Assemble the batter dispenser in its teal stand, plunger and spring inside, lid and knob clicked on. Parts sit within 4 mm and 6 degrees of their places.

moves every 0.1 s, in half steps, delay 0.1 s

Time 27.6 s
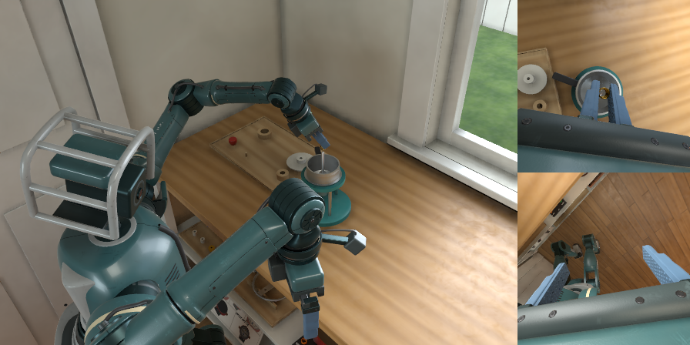C539 R505677380500600501520501402110e445652345 L532712537552585512523500403014e437682562

L498522502e494502505
L500536502e497512508
L500550502
L500566500
L500574500
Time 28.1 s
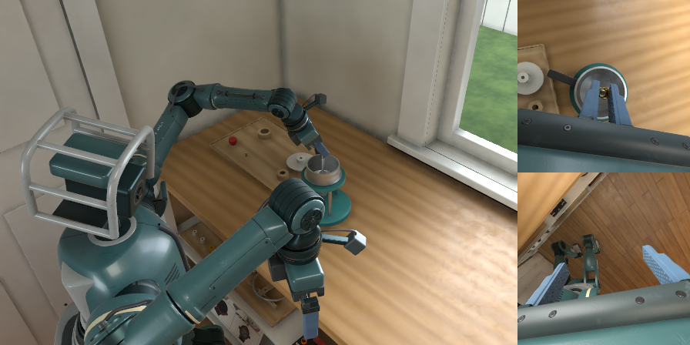C539 R505677380500600501520501402110e445651345 L532723537552585512523500403014e437686564

L500560500
L500538500500500500513
L500518500
L498506500
hold
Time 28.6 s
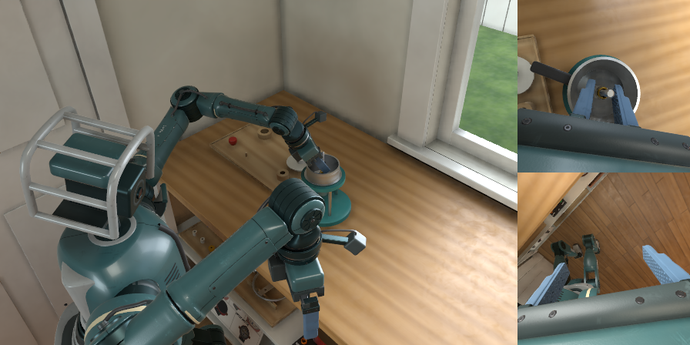C539 R505677380500600501520501402110e445651345 L532733537552585512523500403027e437690566

hold
hold
L500482500
L500460500e497482494
L500432500e499470488
L500416504e499468486
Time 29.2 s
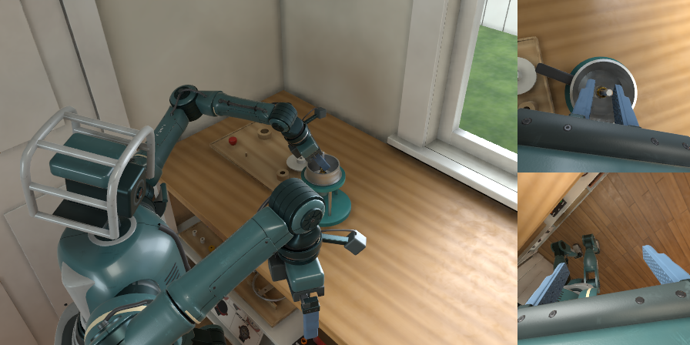C539 R505677380500600501520501402110e445652345 L532727538552585512523500403027e436686564

L495422527500496500500
L488442554500490500540
L480476581500484500540
L478500595500482500540
L478514599500480500532e468516521
